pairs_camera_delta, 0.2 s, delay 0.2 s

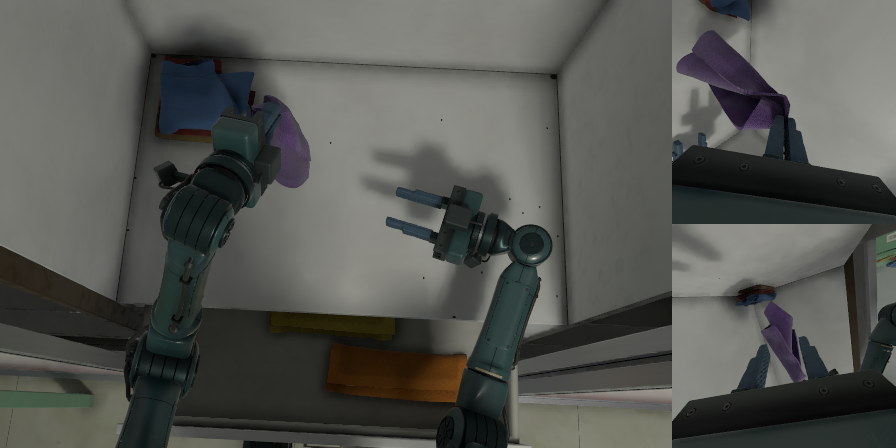R 100 -25 1032, -93 -29 21, -34 90 -27, 42. L -84 -140 839, 30 -65 70, 4 -72 -69, 4. Base. Camera 1916, 1 -27 -96

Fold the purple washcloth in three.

R: position x=-4 y=-3 z=+1 rotation rx=+0.2 ry=-0.4 rz=+1.4 | L: position x=+4 y=+1 z=-1 rotation rx=+0.3 ry=-0.6 rz=-2.2 grip=-2 | base forward=+0 left=+0 turn_left=+0.0
